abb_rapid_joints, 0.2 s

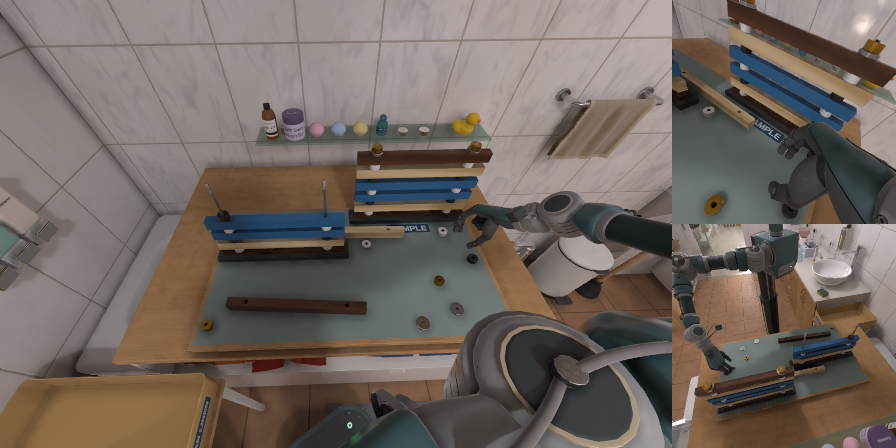R joints 78 117 -112 95 138 -27 -35, 287 -566 969, 11 31 -94, 95 -31 1, 40, tips 15 19 125, 24 74 126, 6 75 125, -10 41 66, -21 39 59. Torso joints 800. Base. Head -32 50. Camera 115 -48 1517, 55 -34 -76, -53 -85 0
MoveAbsJ [78.3,117.1,-111.8,95.3,138.2,-27.0,-35.0], vmax, fine, tool0;
g_MoveTo 40.1;
Set_thumb [15.0,19.2,124.5];
Set_index [23.5,74.1,125.7];
Set_middle [6.0,74.6,125.1];
Set_ring [-10.0,40.5,66.3];
Set_little [-21.3,38.9,59.5];
Set_torso [799.9];
Set_base [0.0,0.0,0.0];
Set_head [-32.0,49.6];

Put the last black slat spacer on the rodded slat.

MoveAbsJ [83.3,118.6,-120.4,91.0,141.5,-22.3,-36.8], vmax, fine, tool0;
g_MoveTo 39.9;
Set_thumb [15.1,18.9,124.5];
Set_index [23.5,73.3,125.7];
Set_middle [6.4,74.3,125.1];
Set_ring [-10.0,40.6,66.4];
Set_little [-21.0,38.9,59.5];
